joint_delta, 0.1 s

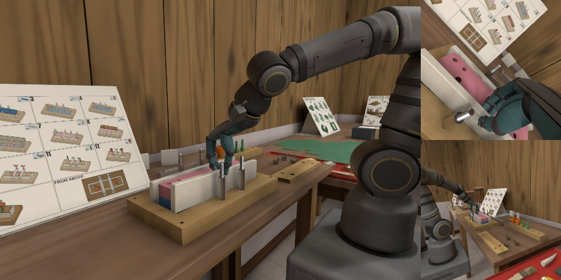R joints -23 -20 25 128 -24 50 63, 316 215 83, -3 0 -100, 100 -3 -3, 7, tips 12 28 104, 20 48 105, 5 48 105. Torso joints 416. Base. Camera -6 598 238, 66 -73 -18, -74 -67 -1

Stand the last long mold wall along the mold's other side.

R499491491509504496490493t502517494i498490496m499492496 B500500500
